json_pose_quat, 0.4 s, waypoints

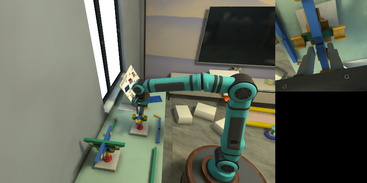R 703 -21 903, 0 0 -100, 99 11 0, 27. Camera 467 758 1639, 25 -79 -56, -95 -30 -2
{"arm": {"position": [0.703, -0.021, 0.903], "rotation": [0.000, -0.667, -0.745, 0.002], "gripper": 0.027}}

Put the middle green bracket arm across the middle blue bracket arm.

{"arm": {"position": [0.746, -0.012, 0.943], "rotation": [0.000, -0.668, -0.745, 0.001]}}
